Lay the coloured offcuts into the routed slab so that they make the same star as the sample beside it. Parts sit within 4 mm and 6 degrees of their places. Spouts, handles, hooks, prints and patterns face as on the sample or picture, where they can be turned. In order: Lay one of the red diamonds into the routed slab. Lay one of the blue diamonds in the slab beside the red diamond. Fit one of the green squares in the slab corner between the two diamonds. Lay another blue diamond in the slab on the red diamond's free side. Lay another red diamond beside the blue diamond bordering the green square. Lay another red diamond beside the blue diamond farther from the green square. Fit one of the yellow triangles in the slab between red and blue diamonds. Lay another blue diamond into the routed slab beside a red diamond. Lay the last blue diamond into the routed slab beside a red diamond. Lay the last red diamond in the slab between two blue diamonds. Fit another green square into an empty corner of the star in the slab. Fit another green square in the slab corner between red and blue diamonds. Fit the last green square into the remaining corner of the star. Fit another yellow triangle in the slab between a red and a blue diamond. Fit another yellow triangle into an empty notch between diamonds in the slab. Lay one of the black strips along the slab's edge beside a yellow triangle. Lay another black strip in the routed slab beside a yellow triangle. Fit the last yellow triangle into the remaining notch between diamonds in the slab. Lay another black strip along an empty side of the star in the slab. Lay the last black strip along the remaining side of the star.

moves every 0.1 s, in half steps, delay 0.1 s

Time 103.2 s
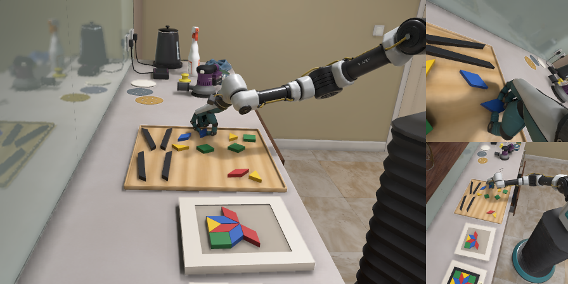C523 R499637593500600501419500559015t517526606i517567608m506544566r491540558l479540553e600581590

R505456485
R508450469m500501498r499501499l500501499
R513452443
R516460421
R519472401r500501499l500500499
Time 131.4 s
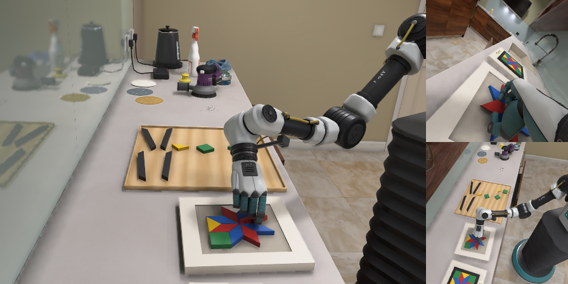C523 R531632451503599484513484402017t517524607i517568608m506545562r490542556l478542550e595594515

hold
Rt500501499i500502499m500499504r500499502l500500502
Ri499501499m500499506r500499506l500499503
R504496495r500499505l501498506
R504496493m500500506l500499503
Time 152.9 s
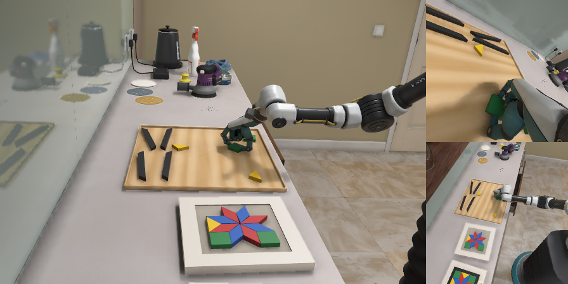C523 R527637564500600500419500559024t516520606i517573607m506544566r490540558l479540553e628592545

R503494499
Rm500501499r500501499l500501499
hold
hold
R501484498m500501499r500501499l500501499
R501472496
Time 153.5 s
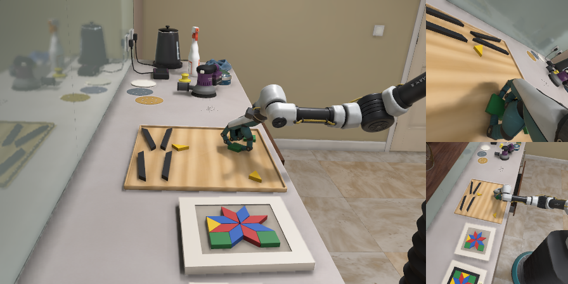C523 R527636564500600500419500559024t516520606i517573607m506544563r490541557l478541552e628592546

R503458486500498500500
R506452470500494500500
R505452447500488500500
R507460424500484500500
R507472403500480500500
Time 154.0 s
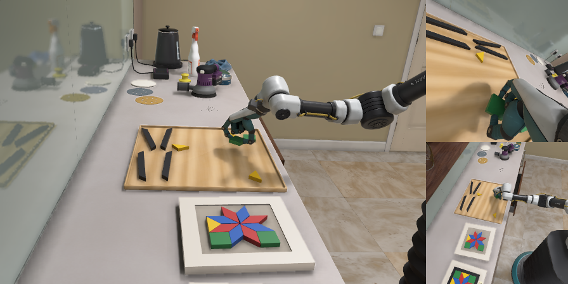C523 R527627557500600500416500555024t516520606i517573607m506545562r490542556l478542551e629591546

R509482393501478503500
R509490385501476503500
R509496385501476503500
R511496387501476503500
R511498387501476504500
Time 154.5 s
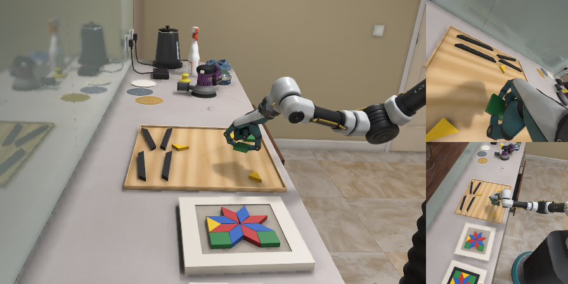C523 R529625531498600501408498538024t516520606i517573607m506545562r490542556l478542551e629601532

R509496387501476504500
R509498387501478503500
R509496387501478503500
R511498386499476502500
R511498386499476504500
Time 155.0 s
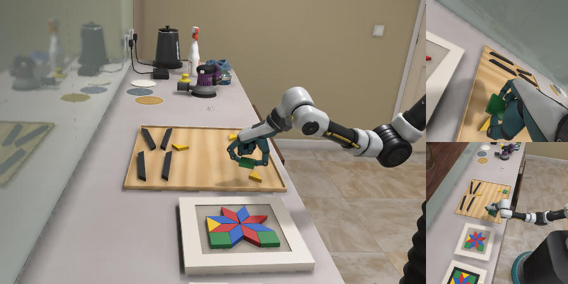C523 R531624507495600502402495522024t516520606i517573607m506545562r490542556l478542551e630607514

R511498387499476504500
R510498389501476504500
R509502393501478504500
R508506401499480502500
R508508414499482502500
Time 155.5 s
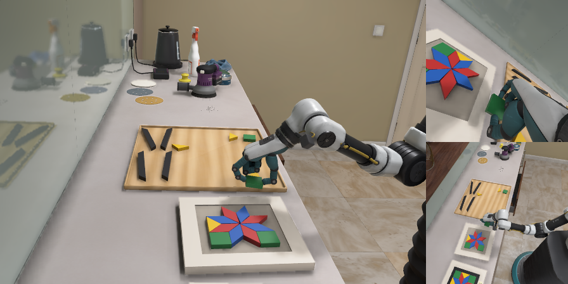C523 R533625477492600500400492500024t516520606i517573607m506545562r490542556l478542551e634609487

R507510429499484502500
R507512443499488502500
R505510461500492500500
R505506474500494500500
R504502487
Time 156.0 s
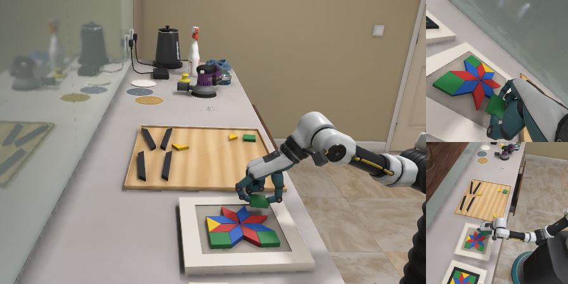C523 R534628463491600500401491489024t516520606i517573607m506545562r490542556l478542551e636607478

hold
R503498499
hold
hold
R502502501501502498500t502504499r499501500
R502508501501502496500
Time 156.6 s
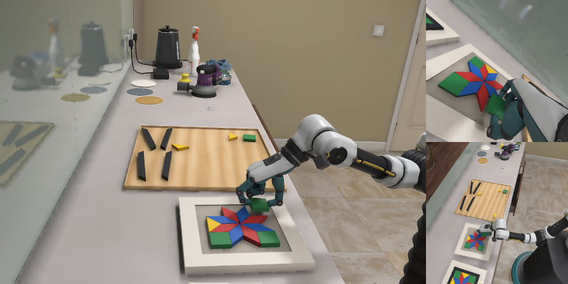C523 R534629461491600499401491488024t516520606i517573607m506545562r490542556l478542551e636607478

R503510499
R503508499t500504499i500496500
R503504497
R501502496
R502498494
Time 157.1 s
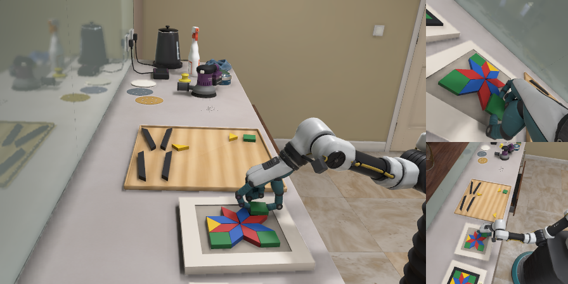C523 R534632461493600500401493489025t518520606i516574608m506545562r490543556l478542551e636607478

hold
R503496497
Rt500503499i501496499
Rt500501500i500499500
Rt500499500i500501500
Rt498497500i499503500
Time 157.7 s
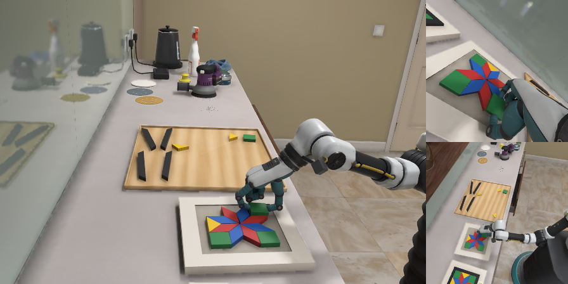C523 R534632461493600500401493489025t518520606i516574609m506545562r490543556l478542551e636607478

Rt498495501i499504500
hold
Rt500498500i500502499m500499504r500499504l501498502
Rm500498507l500499503
Rm500499508r500498507l501498506
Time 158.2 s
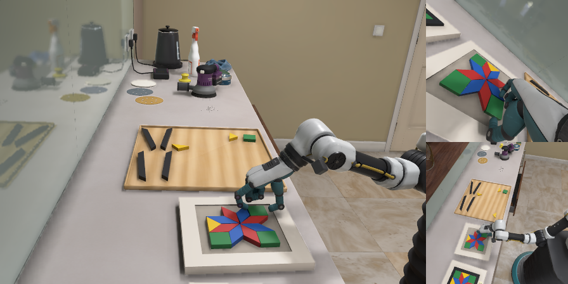C523 R534632461493600500401493489031t516515607i516578608m506544564r490542558l478541552e636607478

R499496497m500499507l500499504
R496496499m500500505r500501503
Rr500500502l500500502
Rr500500502
R503498499r500499502
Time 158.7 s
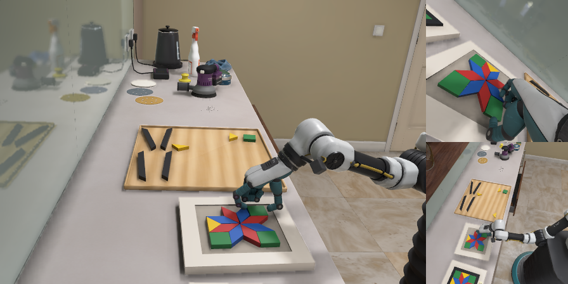C523 R533632461493600500401493489031t516515607i516579608m506543574r490541564l478540557e636607478

Rl501500501
hold
Rr500500501
R503494499l500499501
R503484499
R502472501500502500500
R504470518500510500500
R505476542500518500500t499499501i500500501
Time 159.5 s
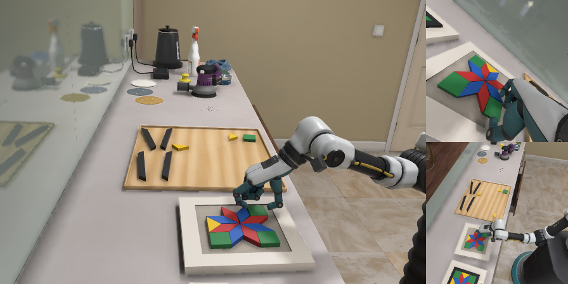C523 R533629461493600500401493490031t516515607i516579608m506543574r490540566l478539559e635607478

R505484565500526500500
R505486578500530500500
R508490589500536500500
R508494596501538498500
R508496600501540498500
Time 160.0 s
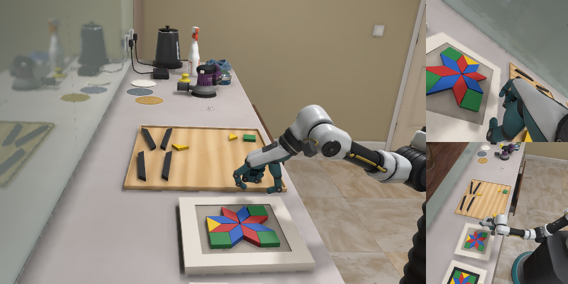C523 R534626477493600501401493511032t515515608i516579609m506543574r490540566l478539559e635609486

R507496599501540498500
R507496599501540498500
R507496599499540497500
R507496599499540497500
R507496599501540498500
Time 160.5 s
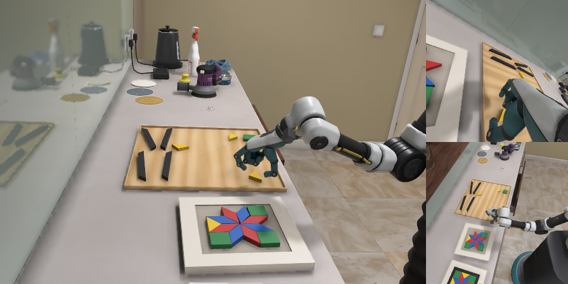C523 R535626501495600502410495543032t515515608i516579609m506543574r490540566l478539559e633609502

R508496600501540498500
R508496600501540498500
R507496599498540499500
R507496599498540499500
R507496599498540499500
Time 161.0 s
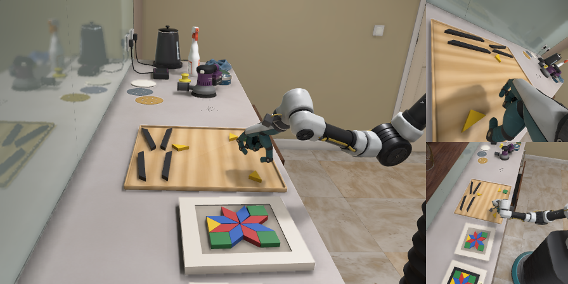C523 R536626526498600502429497571032t515515608i516579609m506543574r490540566l478539559e630606520

R508496600501540498500
R507496599501540498500
R506496601499540497500
R506494601498540499500
R508494602498540499500
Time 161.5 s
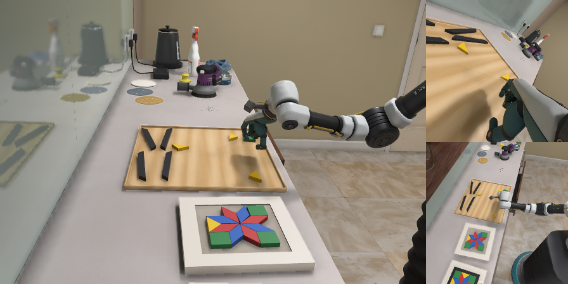C523 R538626551500600501457499590032t515515608i516579609m506543574r490540566l478539559e627598535

R507498597500538500500
R508502596500538500500
R506508589500534500500
R507512580500532500500
R505518565500526500500
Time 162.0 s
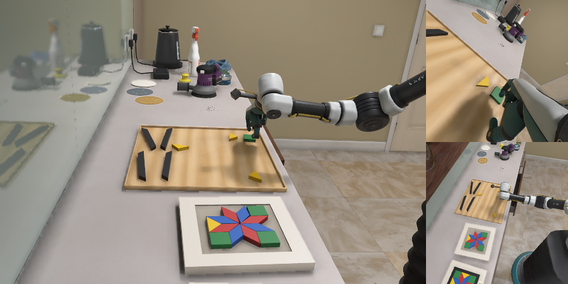C523 R539627575500600500487500599032t515515608i516579609m506543574r490540566l478539559e623590543

R506518551502522501500
R506514534502514501500
R504510520502510501500
R503504509
hold
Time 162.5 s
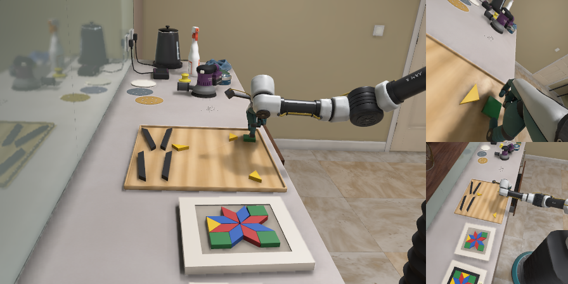C523 R540632587500600500504500600032t515515608i516579609m506543574r490540566l478539559e619587543

hold
R503496499
hold
R501502496
R502510494
R502516494
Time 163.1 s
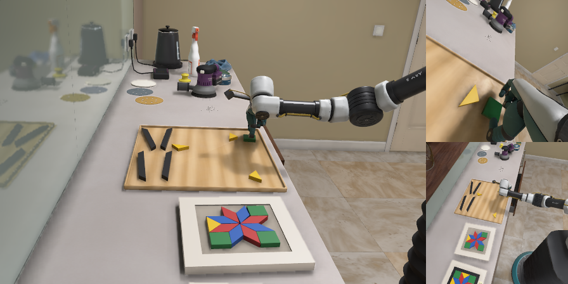C523 R539633587500600500505500600032t515515608i516579609m506543574r490540566l478539559e618587542

R503516497
R503512497
R503506499
hold
hold
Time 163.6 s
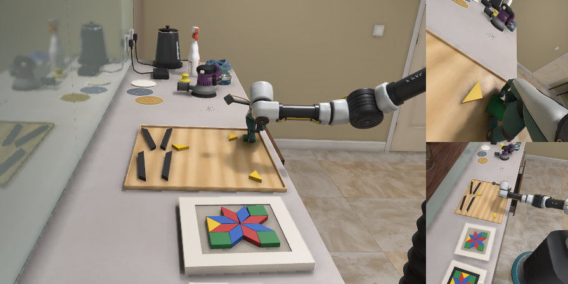C523 R540637587500600500505500600032t515515608i516579609m506543574r490540566l478539559e618588541

hold
Rt501505498i501495499
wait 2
Rt500505500i500495500
Rt500501500i500498499
Rt500503499i500496498m500500498r500500497l501501498
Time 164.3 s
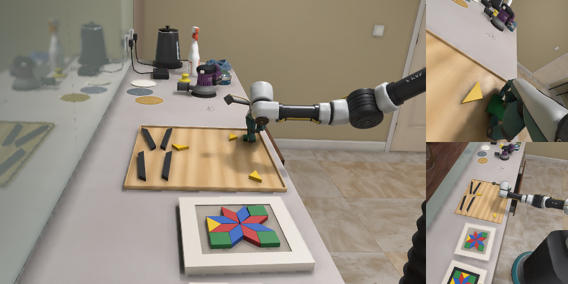C523 R540637587500600500505500600024t516519607i516574608m506543574r490540566l478539559e618588541

Rt501504499i501496498m500500497
Ri501495499m500500497r500500497l501501497
Rm500500497r500500497
Rt500505499m500500497r500500497l500500498
Rm500500497r500500497l500500498
